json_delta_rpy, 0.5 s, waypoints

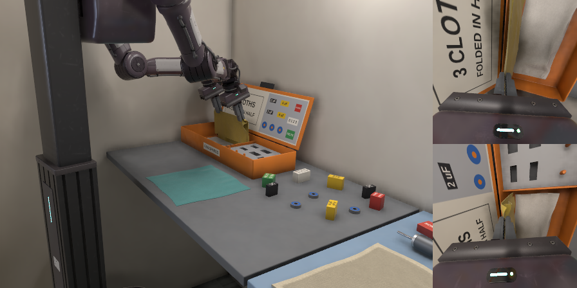R 603 35 937, 33 -6 -94, -93 16 -34, 2. L 632 203 940, 34 -6 -94, -93 16 -35, 2. Base. Camera -460 -1049 1278, 63 73 -29, 76 -65 1

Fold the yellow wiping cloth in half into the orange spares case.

{"right": {"position": {"x": -12.3, "y": 4.9, "z": -24.8}, "rotation": {"roll": -0.1, "pitch": -0.1, "yaw": 0.0}, "grip": 0.03}, "left": {"position": {"x": -11.6, "y": 4.5, "z": -25.5}, "rotation": {"roll": 0.1, "pitch": -0.1, "yaw": 0.0}, "grip": 0.03}, "base": {"forward": -0.1, "left": -0.3, "turn_left": 0.0}}
